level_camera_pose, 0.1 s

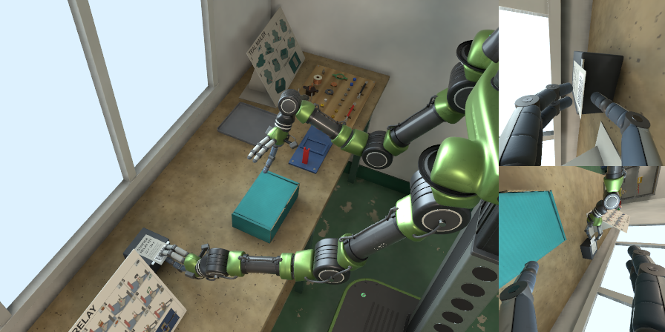R 35 1210 1094, -54 50 -68, -31 -87 -38, 126, tips 0 -75 146, 12 74 147, -12 74 147. L -277 1367 819, -87 21 44, 18 98 -10, 26, tips 0 22 145, 12 -22 147, -12 -21 147. Base. Camera 2243, 0 75 67, 100 0 0
R509803523446550432469413462126t500500500i500500500m500500500 L431842455413521544518598490026t500500500i500500500m500500500 B500500500

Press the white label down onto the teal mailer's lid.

L429842456413521544518598490027i500499500
